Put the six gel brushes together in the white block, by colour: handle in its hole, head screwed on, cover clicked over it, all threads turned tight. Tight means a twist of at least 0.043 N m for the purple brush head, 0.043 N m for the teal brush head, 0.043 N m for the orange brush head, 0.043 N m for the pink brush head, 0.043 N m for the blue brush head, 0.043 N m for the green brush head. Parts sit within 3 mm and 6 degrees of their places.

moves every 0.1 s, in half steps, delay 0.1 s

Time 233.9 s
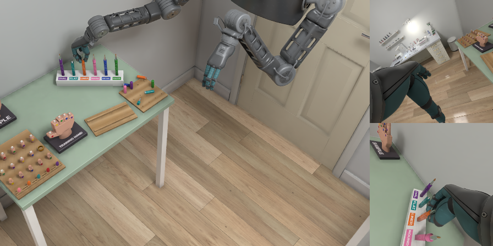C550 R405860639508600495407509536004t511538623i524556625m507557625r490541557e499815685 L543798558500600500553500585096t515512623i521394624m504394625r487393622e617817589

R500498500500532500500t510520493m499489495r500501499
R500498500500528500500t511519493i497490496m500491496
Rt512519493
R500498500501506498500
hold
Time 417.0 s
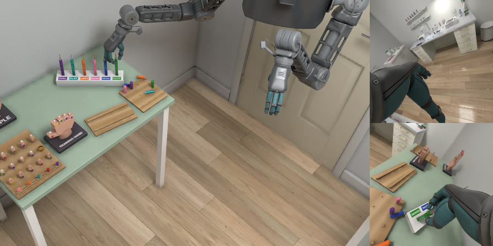C550 R443859641508600505420510441018t515530624i524563625m506564625r490540566e540817687 L593799530500600500521500598096t515512623i521394624m504394625r487393622e651818585

hold
R501502498500502500500t500504500i500496500m500495500
R499502497500504500500
R499502497500508500500t500504500i500496500
R498500499500516500500t500504500i500496500m500496500
R500500500500550500500t500501500i500499500m500499500
R499500502500586500500t501505498i499498499m500497499r500500499
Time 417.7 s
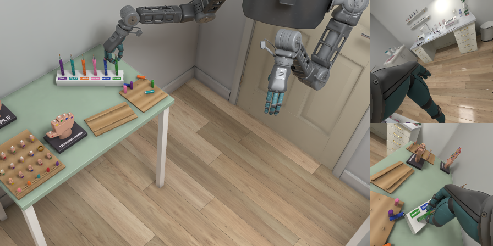C550 R442860641509600505414510449009t515534624i524559625m506558625r490540566e541818686 L593799531500600500521500598096t515512623i521394624m504394625r487393622e651818585

R501500498499606502500t501510497i499497499m500496498r500500497e534548403
R500500500499610502500t502510497i499496499
R500498500500610500500i499495498m499495498r500500497
R499498502500610500500t502509497i499494498r500500497
R499498502500610500500
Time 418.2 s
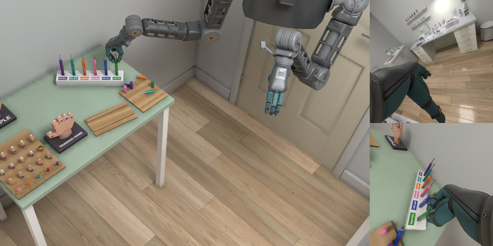C550 R442860641509599494408511539006t515536624i524558625m506557625r490540563e547828663 L593799530500600500521500598096t515512623i521394624m504394625r487393622e651818585

R499500502503612499500r500500497e462502398
R500498500503612499500r500500497
R499498502503610499500
R502498501500610500500r500501497
R500498500500610500500e432470422
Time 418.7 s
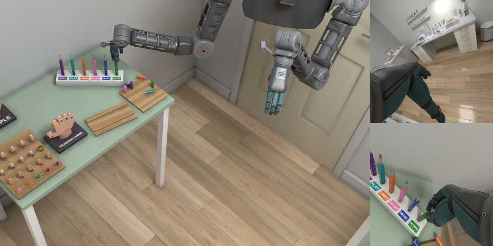C550 R442860641501599488481511598005t515537623i524558625m506556625r490540558e538828637 L593799530500600500521500598096t515512623i521394624m504394625r487393622e651818585

R499498502500612500500e427454407
R499498502501604498500i499494498r500501499e428438390
R502500496501566498500e453448418
hold
hold
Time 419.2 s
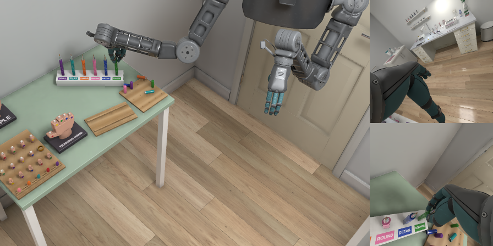C550 R442860641493599490556512582005t515537623i524558625m506556625r490542556e522816613 L593798530499600500521500598096t515512623i521394624m504394625r487393622e651818585

R501500503500500500500
Rt501508498r500501500
R498500499500498500500t500503499i499497499m500499499
R500500500500494500500t500499500i500501500m500501500r500499500e502498490
R500500500500492500500t500498500i500503500m500503500r500499500e503496484
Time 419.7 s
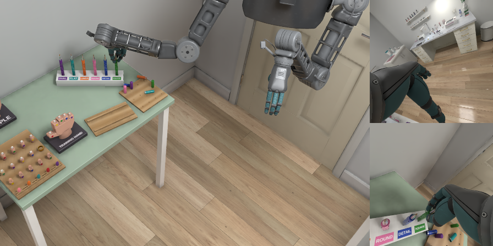C550 R442860641493599491556511582006t514536624i524558625m505556624r490543556e522816613 L593799530500600500521500598096t515512623i521394624m504394625r487393622e651818585

R499498497500494500500t500498500e503494484
R501500498500496500500e502496490
R500500500m500502500
Rt501499500m500503500r500499505
Rt501498500i500501500r500499507
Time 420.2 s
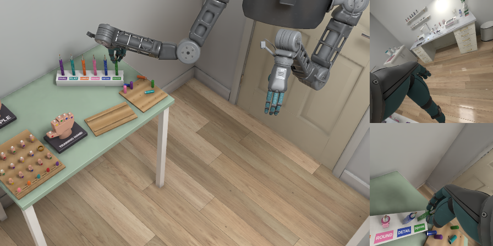C550 R442860641493599490552512584011t514534624i524561625m506559624r490542556e523815610 L593799530500600500521500598096t515512623i521394624m504394625r487393622e651818585

Rt501498501m501502501r500499508
Re499492488
Rr500500503e495478467
Re492464448
R499500497r500500501e488456442
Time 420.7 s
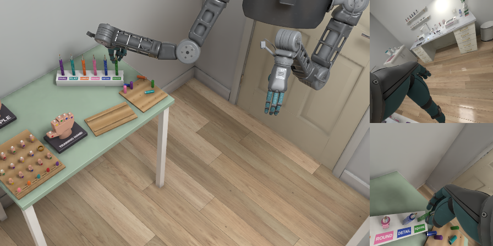C550 R442860641493599490553512584015t515532625i524562625m506562625r490541565e522813607 L593799531500600500521500598096t515512623i521394624m504394625r487393622e651818585

Re485450445
Re483448449
R500498500e482444453
R500498500e479442458
Re477440464
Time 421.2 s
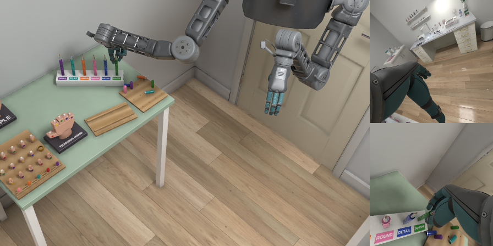C550 R442860641493599490552512584015t515532625i524562625m507562625r490541566e518800593 L593799530500600500521500598096t515512623i521394624m504394625r487393622e651818585

Re476440470
Re483458479
hold
hold
hold
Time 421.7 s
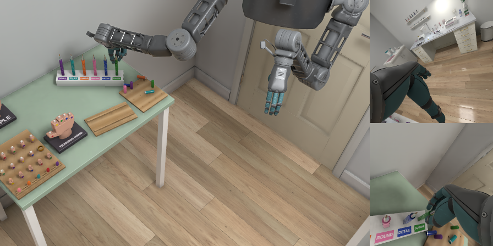C550 R442860641493599490553512584015t515532625i524562625m507562625r490541566e514789587 L593799530500600500521500598096t515512623i521394624m504394625r487393622e651818585

R498500499
hold
R500500500500496500500
R502502501500486500500
R502502501500450500500
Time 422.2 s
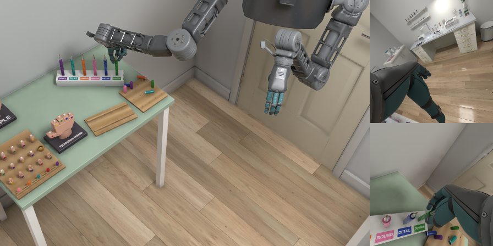C550 R442860641494599490551512585015t515532625i524562625m507562625r490541566e514789587 L593799530500600500521500598096t515512623i521394624m504394625r487393622e651818585

R500500500500412500500
R501500498502390501500
R500500500502388501500
R499500502502392501500
R500500500502396501500
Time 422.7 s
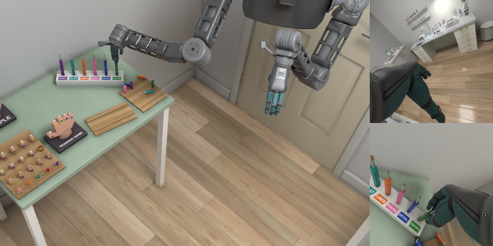C550 R442860641502599489473511596015t515532625i524562625m507562625r490541566e528795583 L594799530500600500521500598096t515512623i521394624m504394625r487393622e651818585

R502500501502396501500
R502500501501396498500
R500500500501398498500e522556549
R498500499500402500500e505546548
R499502497500402500500
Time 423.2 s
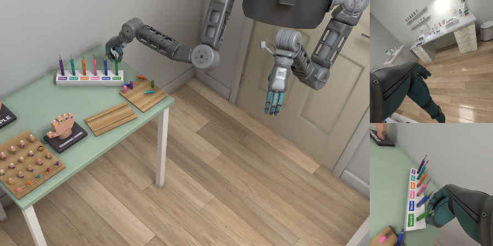C550 R443860642509600496408510537015t515532625i524562625m507562625r490541566e538806589 L593799531500600500521500598096t515512623i521394624m504394625r487393622e651818585

R499502497498396499500
R500500500498402499500e484552582
R500500500498440499500
R500500496498478499500
hold
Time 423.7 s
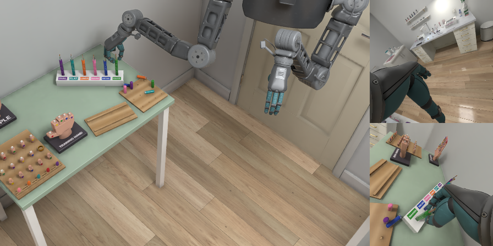C550 R442860642509600503406509468015t515532625i524562625m506561625r490541566e536817605 L593799531500600500521500598096t515512623i521394624m504394625r487393622e651818585

Rm500501500
hold
Rm500502500
Rt500505500i500496500m500495500
R498502499500502500500m500495500
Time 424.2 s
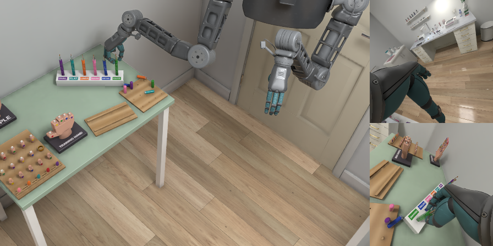C550 R443860641509600503406509467015t515532625i524562625m506562625r490541566e536818606 L593799530500600500521500598096t515512623i521394624m504394625r487393622e651818585

R498502499500504500500i500496500
R500500500500508500500t500503499i499500500m500500499
R502500501500528500500t500507497i499498499m500498498r500500499
R500502500500566500500t501511496i499496499m500496498r500500497
R500502500498594499500t501511496i499495498m500495498
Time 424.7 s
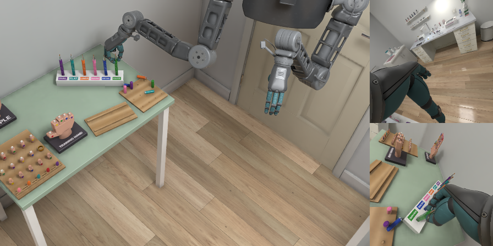C550 R442860642509600501402509482007t515536624i524559625m506558625r490541565e537817604 L593799531500600500521500598096t515512623i521394624m504394625r487393622e651818585

R500500500500606500500r500500497e496426411
R501500503500608500500t502509497r500500497
R500498500500606500500
R499498502503604499500r500500497
R499498502503602499500e439402456
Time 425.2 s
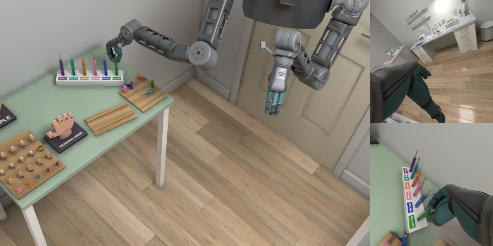C550 R443860641507599491427511567006t515537624i524559625m506558625r490541560e535799584 L593799530500600500521500598096t515512623i521394624m504394625r487393622e651818585

R499498502502600501500r500501497e420390467
R498498499500598500500e426418489
R500500500500598500500
R503500503501602498500r500501498
R504500502501606498500
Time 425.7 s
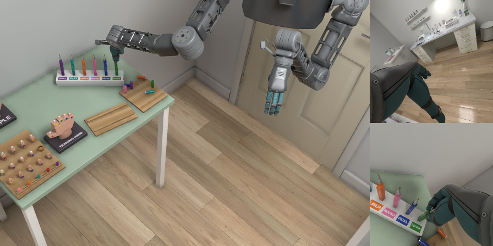C550 R443861641498599489506512599006t515537624i524559625m506558625r490542557e519779578 L593799530500600500521500598096t515512623i521394624m504394625r487393622e651818585

R499500502500608500500
R499500502500608500500
R502500501498608499500
R501500498497608501500e430476555
R501500498497610501500
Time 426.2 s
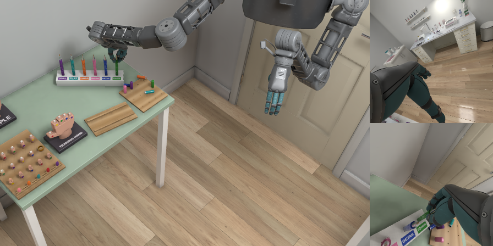C550 R443861641491599494585511552006t515538624i524559625m506558625r490542556e503778589 L593799530500600500521500598096t515512623i521394624m504394625r487393622e651818585

R498500499497610501500
R500500500500608500500e450470550
R501500498500602500500
R501500498498568499500
R500500500498530499500
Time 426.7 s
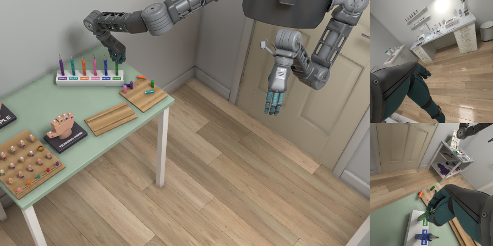C550 R443861641490599504592511463006t515538624i524559625m506558625r490542556e489771601 L593799530500600500521500598096t515512623i521394624m504394625r487393622e651818585

hold
hold
R499500502500496500500t502507498
R499500502500486500500t501503499i500498499m500499499
R499500502502454501500t500499500i500501500m500501500
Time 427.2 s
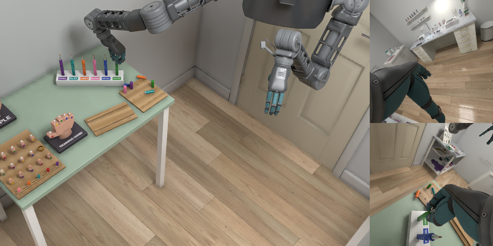C550 R443861641490599503590510459006t515537624i524559625m506558625r490542556e488770603 L593799530500600500521500598096t515512623i521394624m504394625r487393622e651818585

R500500500502418501500t500498500i500503500m500503500
R501500498500400500500e538524458
R500500500500396500500
R498498499500396500500
R500500500502396501500t500498500i500499500m500501500r500499503e563522447
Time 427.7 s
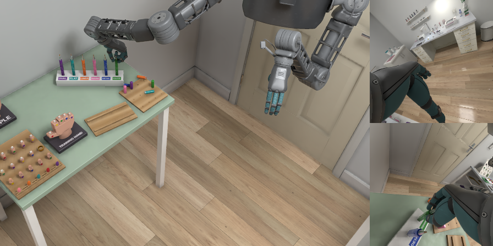C550 R442860641489599496594512532011t515535624i524562625m506560625r490542556e496775595 L593799531500600500521500598096t515512623i521394624m504394625r487393622e651818585

R500500500502396501500t500497500r500499505
R500500500502396501500i500500501m500501501r500499505
R500500500501396498500m500501501r500499506e568514455
R500500500501396498500r500499505
R498500499500396500500t500499501r500499504
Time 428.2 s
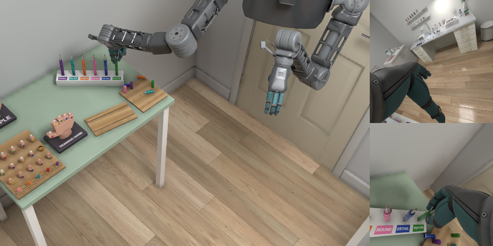C550 R443861641496599489530512595015t515532624i524562626m506562625r490541562e513781583 L594799530500600500521500598096t515512623i521394624m504394625r487393622e651818585

R500500500502396501500e552498471
R500500500502402501500r500500501
R500500500502408501500r500500501e537514490
R500500500502412501500
R502502501503412499500e536554513
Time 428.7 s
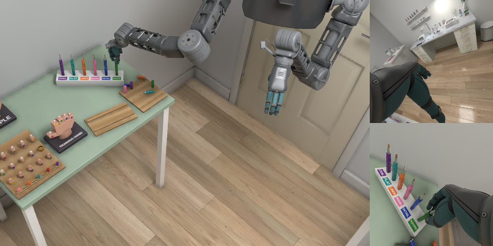C550 R443860641505599490447511584016t515531625i524562626m506562625r490540566e525781577 L593798530500600500521500598096t515512623i521394624m504394625r487393622e651818585

R500500500500412500500
R498500499500404500500
R498500499500398500500
R501502498500394500500
R501500498498406499500
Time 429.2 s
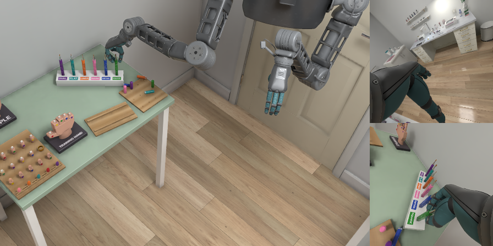C550 R443860642509600498402510516016t515531625i524562626m506562625r490540566e533800585 L594799530500600500521500598096t515512623i521394624m504394625r487393622e651818585

R499500497498444499500
R499500497498480499500
hold
hold
R498500499498502499500t500505500i500495500m500496500
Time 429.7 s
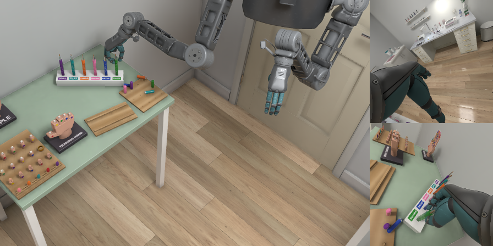C550 R443860641509600502402509482016t515531625i524562626m506562625r490540566e533809595 L593799530500600500521500598096t515512623i521394624m504394625r487393622e651818585

R498502499498504499500t500504499i500497499m500498499
R498502499500506500500t501509497i499495498m500496498r500500498
R500502500500516500500t501511497i499494498m500495498r500500497
R500500500500550500500t501506498i499496499m500497499
R499500502500586500500t501506499i499495499m500497499r500500497e498432434
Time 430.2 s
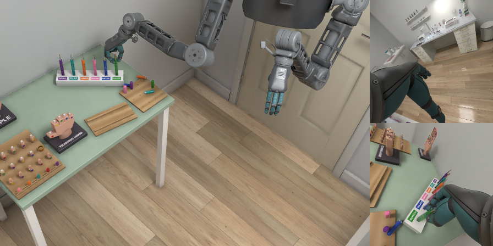C550 R442860641510600500401510492007t515537624i524558625m506558624r490540564e533808594 L593799531500600500521500598096t515512623i521394624m504394625r487393622e651818585

R500500500500606500500t501507498m500496499r500500497
R500498500500608500500t501509498i499495499
R501498503502598501500t502511497m500495499r500500497
R501500503502588501500i499495498e454408467
R500500500500584500500m499495498r500501497
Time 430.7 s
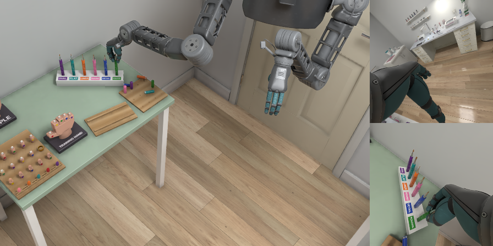C550 R443861642506599491430510571006t514537624i524558626m507558625r490540560e528787578 L593799530500600500521500598096t515512623i521394624m504394625r487393622e651818585

R500500500501584498500t502510497
R502500501501582498500
R502500501500588500500r500501499
R502500501500600500500
R499500502500610500500
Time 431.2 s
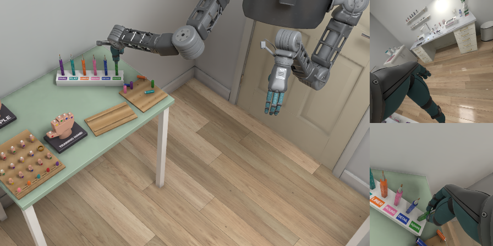C550 R443861641499599488499512599006t515537624i524558625m506557625r490542557e519778578 L594799530500600500521500598096t515512623i521394624m504394625r487393622e651818585

R501500503500612500500r499501499
R502500501500612500500e426486548
R502500501500612500500
R501500498497612501500
R501500498497612501500e436474557
